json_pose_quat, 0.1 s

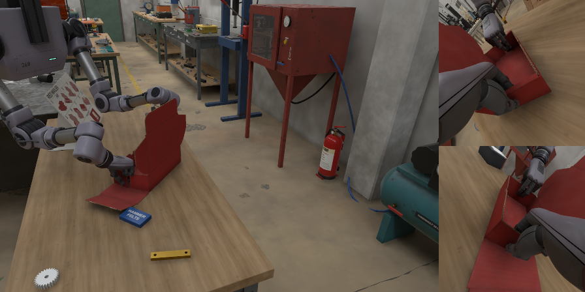R 531 -118 808, 4 9 -100, 22 97 9, 0, tips 14 39 124, 21 50 125, 5 52 124, -12 43 56, -28 40 50. L 544 130 826, 5 1 -100, -17 99 0, 7, tips 14 -34 124, 21 -55 125, 5 -59 124, -12 -43 54, -28 -40 51. Base. Camera 1231 -862 1447, -35 82 -45, 92 39 1
{"right": {"position": [0.531, -0.118, 0.808], "rotation": [0.014, 0.112, 0.993, 0.045], "gripper": 0.000, "thumb": [0.014, 0.039, 0.124], "index": [0.021, 0.050, 0.125], "middle": [0.005, 0.052, 0.124], "ring": [-0.012, 0.043, 0.056], "little": [-0.028, 0.040, 0.050]}, "left": {"position": [0.544, 0.130, 0.826], "rotation": [0.026, -0.086, 0.996, 0.003], "gripper": 0.007, "thumb": [0.014, -0.034, 0.124], "index": [0.021, -0.055, 0.125], "middle": [0.005, -0.059, 0.124], "ring": [-0.012, -0.043, 0.054], "little": [-0.028, -0.040, 0.051]}, "base": [0.000, 0.000, 0.000]}

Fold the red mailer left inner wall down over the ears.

{"right": {"position": [0.526, -0.117, 0.800], "rotation": [0.008, 0.112, 0.993, 0.043], "thumb": [0.018, 0.065, 0.112], "index": [0.020, 0.035, 0.118], "middle": [0.005, 0.040, 0.118], "little": [-0.027, 0.039, 0.051]}, "left": {"position": [0.537, 0.135, 0.807], "rotation": [0.000, -0.093, 0.996, 0.000], "gripper": 0.000, "thumb": [0.015, -0.041, 0.122], "index": [0.021, -0.055, 0.124], "middle": [0.005, -0.059, 0.125], "ring": [-0.012, -0.043, 0.056], "little": [-0.027, -0.040, 0.051]}}
